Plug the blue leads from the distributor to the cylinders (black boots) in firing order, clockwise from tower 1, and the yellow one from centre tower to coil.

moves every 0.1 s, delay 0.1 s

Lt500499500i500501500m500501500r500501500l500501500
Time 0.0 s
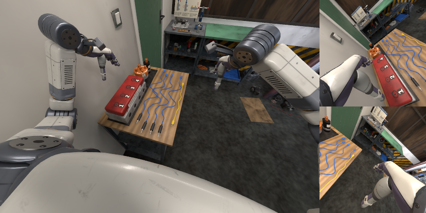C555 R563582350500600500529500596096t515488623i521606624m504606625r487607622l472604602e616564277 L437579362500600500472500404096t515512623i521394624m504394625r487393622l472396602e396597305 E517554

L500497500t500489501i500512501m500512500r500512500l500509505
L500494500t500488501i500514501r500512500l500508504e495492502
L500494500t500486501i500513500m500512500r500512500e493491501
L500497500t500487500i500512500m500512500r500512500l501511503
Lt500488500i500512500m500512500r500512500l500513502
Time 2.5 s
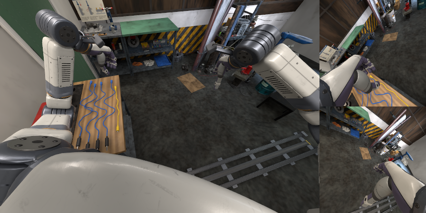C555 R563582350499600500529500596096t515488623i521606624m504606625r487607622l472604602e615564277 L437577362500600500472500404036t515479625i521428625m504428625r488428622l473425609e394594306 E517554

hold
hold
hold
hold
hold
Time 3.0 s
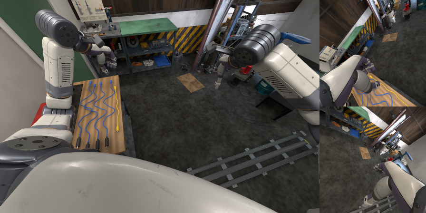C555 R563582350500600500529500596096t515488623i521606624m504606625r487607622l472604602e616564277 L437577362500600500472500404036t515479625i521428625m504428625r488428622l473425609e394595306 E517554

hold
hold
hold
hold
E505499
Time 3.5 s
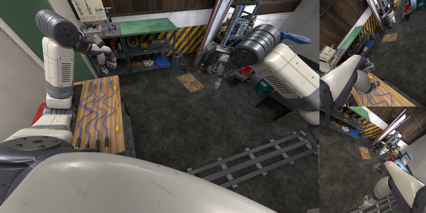C555 R563582350500600500529500596096t515488623i521606624m504606625r487607622l472604602e616564277 L437577362500600500472500404036t515479625i521428625m504428625r488428622l473425609e394595306 E517554

E525494
E557487
E591479
E617473
E629470
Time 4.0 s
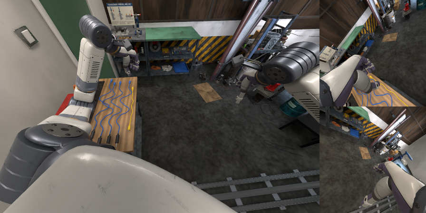C551 R596583323500600500557500582096t515488623i521606624m504606625r487607622l472604602e624565238 L480579373500600500444500417036t515479625i521428625m504428625r488428622l473425609e422596333 E535550

E624471
E602476
E567484
hold
hold
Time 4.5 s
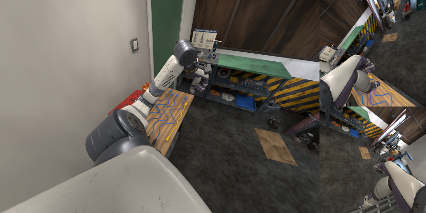C544 R627585264500600500589500545096t515488623i521606624m504606625r487607622l472604602e611568175 L549581363500600500411500454036t515479625i521428625m504428625r488428622l473425609e479598355 E563544

hold
hold
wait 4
L500499499502503501500
L500497499504506503500e497491505
L499496498506509505500e494485509
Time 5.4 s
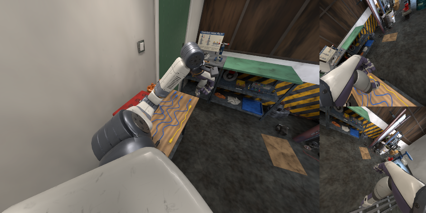C544 R628585262500600500590500544096t515488623i521606624m504606625r487607622l472604602e610568173 L552581362499600501409500458036t515479625i521428625m504428625r488428622l473425609e480597356 E564543

L498496497507512507500e491481511
L496495498509515508500e489477512
L494495499510517510500e486472513
L490497500511518512500e481468513
L486498502510519514500e478465512
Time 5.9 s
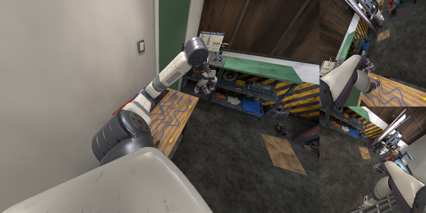C544 R628585262500600500590500544096t515488623i521606624m504606625r487607622l472604602e610568173 L549578362486597519402490481036t515479625i521428625m504428625r488428622l473425609e474583363 E564543

L480500504509520516500e476462509
L475502506507520518500e471460507
L469503508505519518500e466458503
L463505511502518518500e460459499
L457506512499516518500e458461494
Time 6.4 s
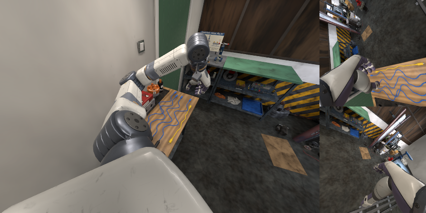C544 R628585262500600500590500544096t515488623i521606624m504606625r487607622l472604602e610568173 L535579366468586540409460513036t515479625i521428625m504428625r488428622l473425609e457562365 E564543

L452507511496514517500e456464488
L448508509492512514500e453464484
L444510507489509512500e451470478
L441510504487506508500e450478472
L443512499485505504500e451484468
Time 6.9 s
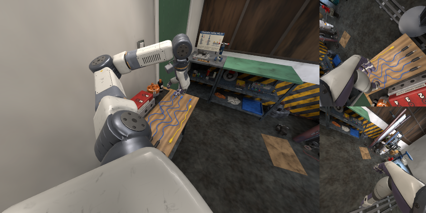C544 R628585262500600500590500544096t515488623i521606624m504606625r487607622l472604602e610567173 L508582370456581539428442538036t515479625i521428625m504428625r488428622l473425609e433545355 E564543

L445514494483503500500e454489465
L449515490482501497500e457493463
L454514487483500493500e460498461
L460515484484499490500e466502462
L466515482485498489500e470505463
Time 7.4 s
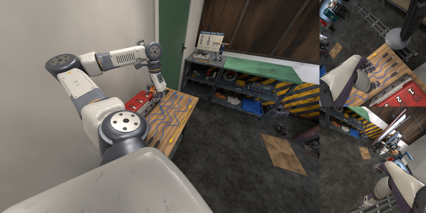C544 R628585262500600500590500544096t515488623i521606624m504606625r487607622l472604602e610568173 L481590365462591515427461555036t515479625i521428625m504428625r488428622l473425609e411543335 E564543

L472514482487497488500e474509465
L478513483489497487500
L483511485491497487500
L487510487493497489500
L491508489495497492500
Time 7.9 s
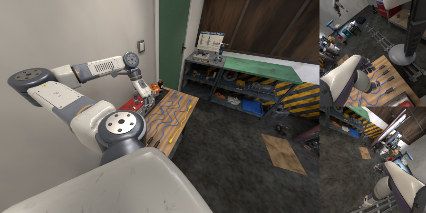C544 R628585262500600500590500544096t515488623i521606624m504606625r487607622l472604602e610568173 L470598355484598494418490557036t515479625i521428625m504428625r488428622l473425609e400548319 E564543

L495505492496497494500
L497503495498499496500
L499501499499500498500
L500500500
hold
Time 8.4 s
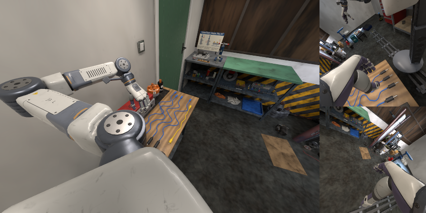C544 R628585262500600500590500544096t515488623i521606624m504606625r487607622l472604602e610568173 L468600352493599489416500555036t515479625i521428625m504428625r488428622l473425609e398550315 E564543

hold
R500501500 L500501500
R500504500e500504500 L500504500e500503500
R500509500e500510500 L500510500e500508500
R500515500e500516500 L500515500e500515499
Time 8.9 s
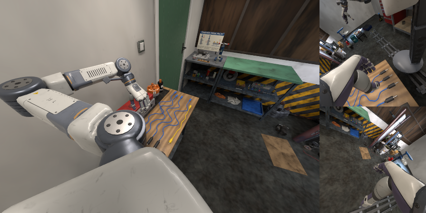C544 R628586262500600500590500544096t515488623i521606624m504606625r487607622l472604602e610568173 L468600352493599488416500555036t515479625i521428625m504428625r488428622l473425609e399549315 E564543

R500520500e500520500 L500519500e500520499
R500524500e500523500 L500524500e500523500
R500528500e499525499 L500528500e500523500
R500525500e499523499 L500525500e500521500
R500519500e500518500 L500518500e500518500
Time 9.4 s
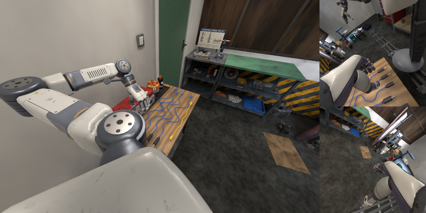C544 R628588262500600500590500544096t515488623i521606624m504606625r487607622l472604602e610569173 L468602352493599488416500555036t515479625i521428625m504428625r488428622l473425609e398550315 E564543

R500518500e500518500 L500519500e500519500
R500518500e500518500 L500518500e500518500
R500518500e500518500 L500517500e500517500
R500518500e500518500 L500517500e500518500
R500518500e500518500 L500518500e500518500
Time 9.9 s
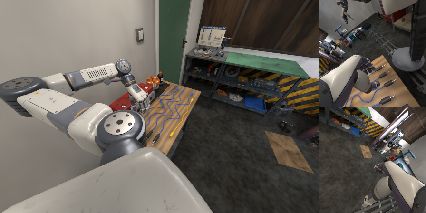C544 R628587262500600500590500544096t515488623i521606624m504606625r487607622l472604602e610569173 L468602352493599488416500555036t515479625i521428625m504428625r488428622l473425609e398550315 E564543

R500517500e500518500 L500518500e500518500
R500517500e500518500 L500518500e500518500
R500518500e500518500 L500518500e500518500
R500519500e500518500 L500518500e500518500
R500518500e500518500 L500518500e500518500
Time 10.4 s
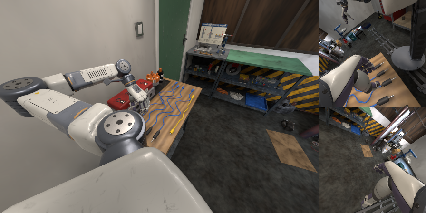C544 R628588262500600500590500544096t515488623i521606624m504606625r487607622l472604602e610569173 L468602352493599488416500555036t515479625i521428625m504428625r488428622l473425609e398550315 E564543

R500517500e500517500 L500517500e500518500
R500517500e500517500 L500517500e500517500
R500516500e500516500 L500516500e500516500
R500515500e500516500 L500515500e500516500
R500515500e500516500 L500515500e500516500
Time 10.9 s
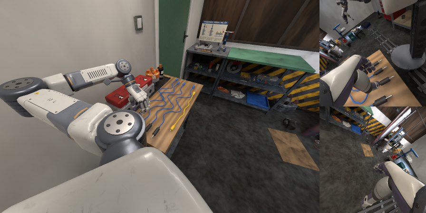C544 R628587262500600500590500544096t515488623i521606624m504606625r487607622l472604602e610569173 L468602352493599488416500555036t515479625i521428625m504428625r488428622l473425609e398550315 E564543

R500515500e500516500 L500515500e500515500
R500516500e500516500 L500516500e500515500
R500516500e500516500 L500516500e500516500
R500515500e501515500 L500515500e500516500
R500511500e501513501 L500511500e500516500
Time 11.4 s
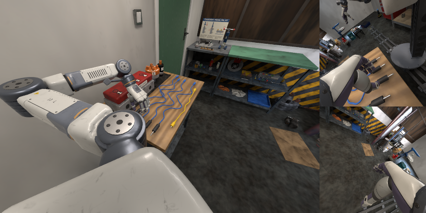C544 R628587262500600500590500544096t515488623i521606624m504606625r487607622l472604602e610569173 L468601352493599488416500555036t515479625i521428625m504428625r488428622l473425609e398550315 E564543

Re501508501 Le500510500
L500501500
hold
hold
hold
L500510502500499500500t500499500r500501500l500501500
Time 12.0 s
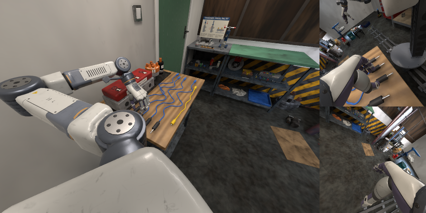C544 R628585262500600500590500544096t515488623i521606624m504606625r487607622l472604602e610567173 L468599352493599488416500555036t515479625i521428625m504428625r488428622l473425609e398549315 E564543

L501521503i500501500m500501500
L501527504500499500500
L501527503500499500500t500499500
L500523502
L499518500
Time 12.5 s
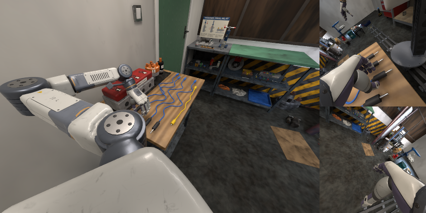C544 R628585262500600500590500544096t515488623i521606624m504606625r487607622l472604602e610568173 L468611353493599488415500553034t515478625i521429625m504429625r488429622l473426609e399551317 E564543

L499515499
L500514499
L500509500
hold
hold
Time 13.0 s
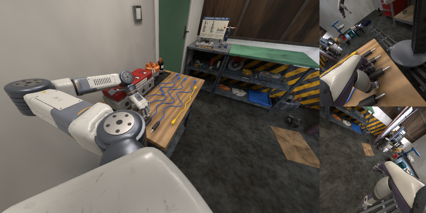C544 R628585262500600500590500544096t515488623i521606624m504606625r487607622l472604602e610568174 L468616353493599488415500553033t515478625i521429625m504430624r488429622l473426609e399552318 E564543

L499505501m499498502
Lt500494500i500505500m499503502r500505500l500505500
L499503501m500503501
L499502502i500505500m500503501r500505500
L498502502t500495500i500505500m500504501r500505500l500505500
Lt500495500i500505500m500504501r500505500l500505500
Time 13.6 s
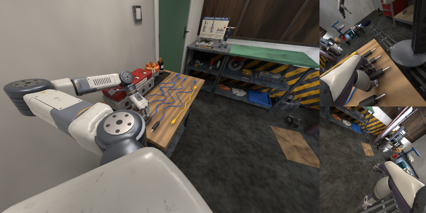C544 R628585262500600500590500544096t515488623i521606624m504606625r487607622l472604602e610568174 L468616353493599488415501553024t515472625i521435625m504433625r488434622l473431609e399552317 E564543

Li500505500m500504501r500505500l500505500
Lt499500500i500501500m500505500r500505500l500505500
L499502501m500505500r500505500l500505500
Lt500500499i500500499m500502500r500505500l500506500
Lt501485496i500508498r500502500l500503500
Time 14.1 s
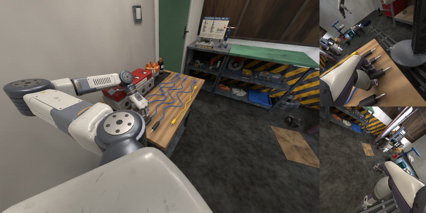C544 R628585262500600500590500544096t515488623i521606624m504606625r487607622l472604602e610568174 L468616353493599488415501553019t515472625i521437626m504438625r488442622l472440609e399551317 E564543

Lt503473490i499514495m500504498l500501500
Lt504466485i499519493m500507497
L499501500t503468486
Lt503470487m500508497r500504498
hold
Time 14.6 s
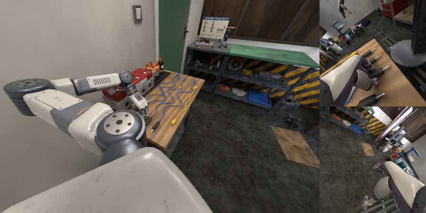C544 R628585262500600500590500544096t515488623i521606624m504606625r487607622l472604602e610568174 L468616353493599488415500553015t516467624i521437626m504437625r487443622l472442609e399551317 E564543

Lt503469486r501504498
L500500501
L500498501
L500489501t503472489i499518494m501507498r500503499
L500478501t502478492i499515495m501506498r500502499
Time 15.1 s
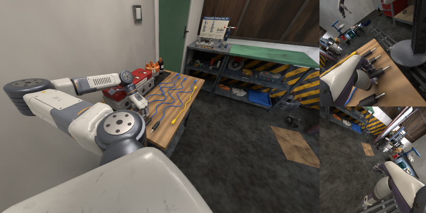C544 R628585262500600500590500544096t515488623i521606624m504606625r487607622l472604602e610568173 L468615353493599488415500553015t516467624i521437626m504437625r488444621l472442609e399551317 E564543

L501470502501499501500
L501465505502499502500t501477492l500501500e499495498
L500463509504498504500e502493503
L500460512506496507500t502474490i500518494m500507497e503490505
L499456516509495510500t502471488i500519493m500508497r500503499e505485508
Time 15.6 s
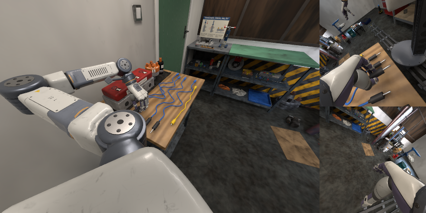C544 R628585262500600500590500544096t515488623i521606624m504606625r487607622l472604602e610568173 L468598356489599492414494551015t516467624i520437626m504437625r488444621l472442609e399548317 E564543

L499453519511495512500t503468486i499521493m500509497e507482511
L499450521512494512500
L498450522512493512500i499521492
L498452522513493512500i500522492m500510497r501504499
L498457522514493511500
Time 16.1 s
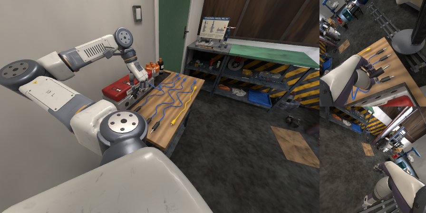C544 R628585262500600500590500544096t515488623i521606624m504606625r487607622l472604602e610568173 L466572367468594510413467537014t516466624i520436626m504437625r487444621l472443609e404537324 E564543

L497464522515492510500
L497471521516491509500e508477501
L496477521517491507500e505473493
L496482519517491506500e503478492
L496488518517492505500
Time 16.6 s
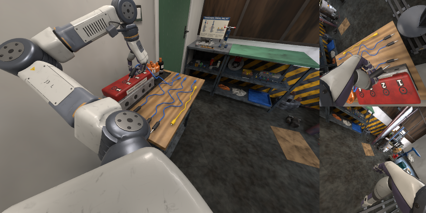C544 R628585262500600500590500544096t515488623i521606624m504606625r487607622l472604602e610568173 L464555379451582528417446511014t516466624i520436626m503438626r488444622l472443609e408526325 E564543

L495493518517492504500e498500497
L495497518518492502500
L496499517518492501500t503467485i500523491m501510495r500504498l500501500
L495502516518491501500
L495504516518491501500t502470487i500521492m501509496
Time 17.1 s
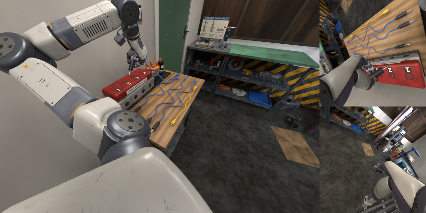C544 R628585262500600500590500544096t515488623i521606624m504606625r487607622l472604602e610568173 L461552389441568543420443481014t516466624i521437626m503438625r488444622l472443609e407525322 E564543

L496505516518492501500t502469486i499522492m501510496
L496506516518492501500t502471488i499520493m501509497
L495507516518492501500t503468486i498521492m500510496
L495507516518492501500t502471488i498520493m500509496
L496506516518492501500t502474490i499518494m500508497r501503499
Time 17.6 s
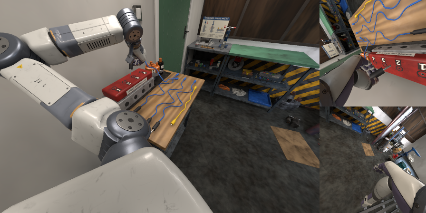C544 R628585262500600500590500544096t515488623i521606624m504606625r487607622l472604602e610568173 L458554398432551553427452451014t516467624i521437626m504438626r487444622l472444609e406525319 E564543

L496506516518492501500t501476491
L496507517518492500500i500518494e502506508
L496507517518492500500
L495506517518492501500
L495506517519492501500
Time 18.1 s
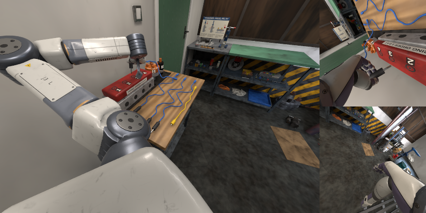C544 R628585262500600500590500544096t515488623i521606624m504606625r487607622l472604602e610568173 L455557407423532555437472428015t516468625i522438626m504438626r488444622l472444609e407527324 E564543

L496506516518492501500
L496506516516493501500
L496504513513494501500
L497503510510495501500t502473490
L499501505506498500500t502470488i498519493m501509497
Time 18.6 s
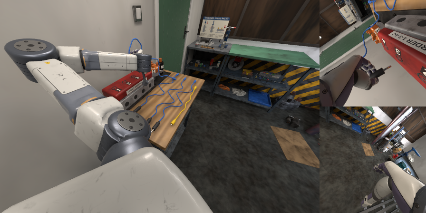C544 R628585262500600500590500544096t515488623i521606624m504606625r487607622l472604602e610568173 L453559415416516551447493416015t516468625i522438626m504438626r488444622l472444609e411530331 E564543

L500500501t503467485i498521492m501510496r500504498
Lt503466485i498522492
hold
hold
hold
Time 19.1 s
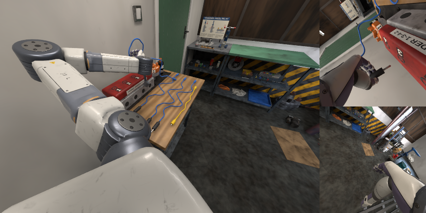C544 R628585262500600500590500544096t515488623i521606624m504606625r487607622l472604602e610568173 L453560416415514551448496415014t516467625i519437627m504438626r487445621l472444609e411530332 E564543

hold
hold
hold
hold
hold
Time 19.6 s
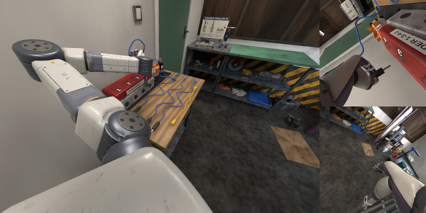C544 R628585262500600500590500544096t515488623i521606624m504606625r487607622l472604602e610568173 L453560416415514551448496415014t516467625i519437627m504438626r487445621l472444609e411530332 E564543

L501508499499500500500
L501515499498500499500
L502518499497500498500
L502516499t502469486i501521492l500501500
L501510499499500499500t501475490i501518494m500508497r500502499
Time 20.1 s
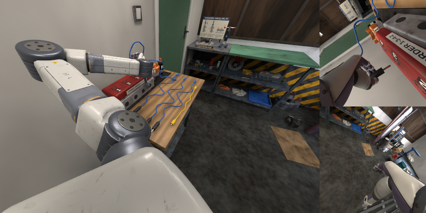C544 R628585262500600500590500544096t515488623i521606624m504606625r487607622l472604602e610568173 L453566415416517551448494415014t516467625i519437627m504438626r487445621l472444609e412530333 E564543

hold
hold
hold
L500500500
hold
